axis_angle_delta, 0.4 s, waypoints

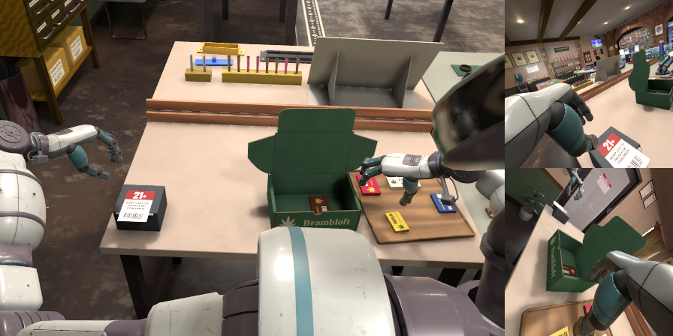R 712 -111 908, 30 7 -95, 46 86 21, 96, tips 21 0 154, 30 115 155, 6 116 155. L 692 612 976, 15 -45 -88, -85 39 -35, 32, tips 21 -32 153, 30 -84 155, 6 -84 154. Base. Camera -138 244 1686, 76 0 -65, 2 -100 3

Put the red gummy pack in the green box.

right position: 4.0 -4.7 -0.4; rotation: 0.26 0.16 -0.95 26.1; thumb: 0.0 0.0 0.0; index: 0.0 0.0 0.0; middle: 0.0 0.0 0.0
left position: 0.0 0.0 0.0; rotation: 0.50 0.86 -0.08 0.1; thumb: 0.0 0.1 0.0; index: 0.0 0.0 -0.1; middle: 0.0 0.0 0.0
base: 0.0 0.0 0.0
